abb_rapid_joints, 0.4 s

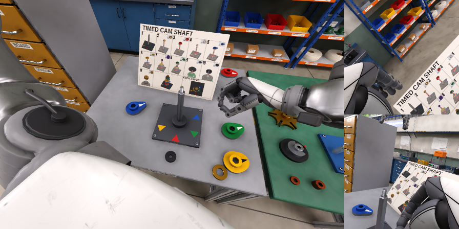R joints 113 59 -107 126 -113 0 -109, 412 54 216, -22 52 -83, 57 76 32, 0, tips 18 43 122, 20 56 123, 7 47 74, -11 44 65. L joints 56 97 -7 115 98 -98 39, 499 455 448, 0 0 -100, -100 0 0, 104, tips 9 10 133, 25 -112 135, 6 -113 135, -11 -113 131. Torso joints 632. Base. Head 32 53. Camera 117 41 522, 51 31 -80, 53 -85 0
T_ROB_R: MoveAbsJ [113.1,58.9,-106.6,126.1,-112.7,0.3,-109.4], vmax, fine, tool0;
T_ROB_R: g_MoveTo 0.0;
T_ROB_R: Set_thumb [18.4,43.0,121.9];
T_ROB_R: Set_index [20.0,56.0,122.9];
T_ROB_R: Set_middle [7.2,47.2,73.7];
T_ROB_R: Set_ring [-10.8,44.3,65.4];
T_ROB_L: MoveAbsJ [55.8,96.9,-6.8,114.6,97.8,-97.8,39.1], vmax, fine, tool0;
T_ROB_L: g_MoveTo 103.7;
T_ROB_L: Set_thumb [8.8,9.9,133.1];
T_ROB_L: Set_index [24.9,-112.5,134.8];
T_ROB_L: Set_middle [6.5,-112.6,135.3];
T_ROB_L: Set_ring [-11.4,-113.3,131.3];
Set_torso [632.2];
Set_base [0.0,0.0,0.0];
Set_head [31.7,53.1];

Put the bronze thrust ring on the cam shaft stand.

T_ROB_R: MoveAbsJ [127.8,50.4,-126.8,130.3,-142.0,-20.5,-82.4], vmax, fine, tool0;
T_ROB_R: Set_thumb [18.4,44.2,121.1];
T_ROB_R: Set_index [20.6,53.7,122.7];
T_ROB_R: Set_middle [7.2,47.2,73.6];
T_ROB_R: Set_ring [-10.7,44.1,65.8];
T_ROB_L: MoveAbsJ [56.3,96.7,-7.0,114.5,97.8,-98.0,39.2], vmax, fine, tool0;
Set_torso [630.8];
Set_base [0.0,0.1,0.0];
